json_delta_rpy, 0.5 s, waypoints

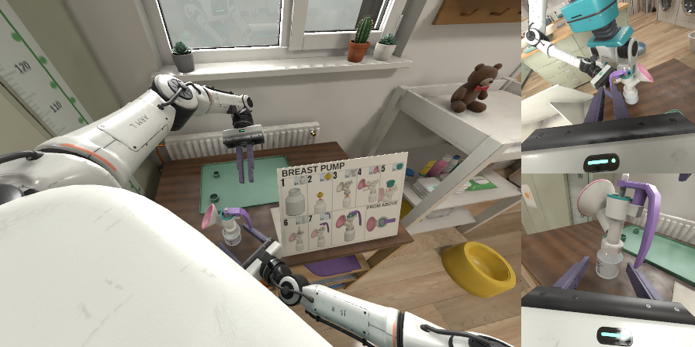R 300 291 33, 13 92 -36, 99 -14 0, 90. L 410 322 210, -63 -60 -49, -59 79 -19, 18. Base. Head 38 46. Camera 133 50 631, 55 43 -72, 62 -79 0

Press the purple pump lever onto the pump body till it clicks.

{"right": {"position": {"x": -9.8, "y": -73.0, "z": 25.5}, "rotation": {"roll": 0.2, "pitch": 0.0, "yaw": 0.0}}, "left": {"position": {"x": 0.3, "y": 1.9, "z": 0.2}, "rotation": {"roll": 0.1, "pitch": 0.1, "yaw": -0.1}}}
